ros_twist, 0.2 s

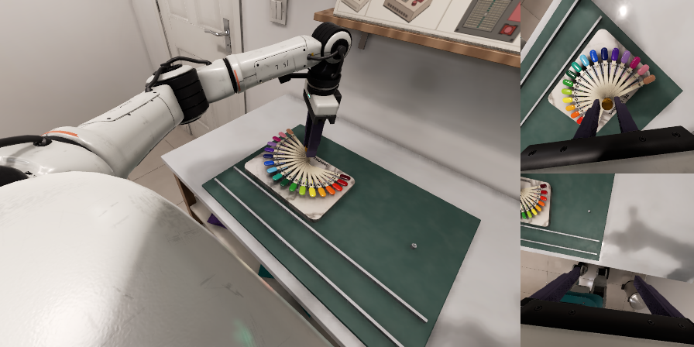R 326 -152 301, 0 0 -100, 0 -100 0, 128. L 575 291 97, 0 0 -100, 70 72 0, 34. Base. Camera 128 55 502, 50 48 -72, 69 -73 0

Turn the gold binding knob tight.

right_twist: {linear: {x: 0.000, y: 0.000, z: 0.000}, angular: {x: 0.00, y: 0.00, z: 0.00}}
right_gripper: {position: 0.128}
left_twist: {linear: {x: 0.000, y: 0.000, z: 0.000}, angular: {x: 0.00, y: 0.00, z: -0.02}}
left_gripper: {position: 0.000}
cmd_vel: {linear: {x: 0.000, y: 0.000}, angular: {z: 0.00}}
